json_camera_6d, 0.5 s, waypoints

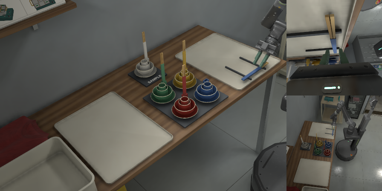R 635 -175 1844, -47 87 14, 63 44 -64, 31. Base. Camera 1155, -11 -77 -63
{"arm": {"position": [0.635, -0.175, 1.844], "rotation": [0.616, 0.211, 0.759, 0.633, 0.440, -0.636], "gripper": 0.031}, "base": [0.000, 0.000, 0.000]}

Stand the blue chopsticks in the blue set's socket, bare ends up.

{"arm": {"position": [0.639, -0.147, 1.866], "rotation": [0.616, 0.212, 0.758, 0.633, 0.440, -0.637], "gripper": 0.031}, "base": [0.000, 0.000, 0.000]}
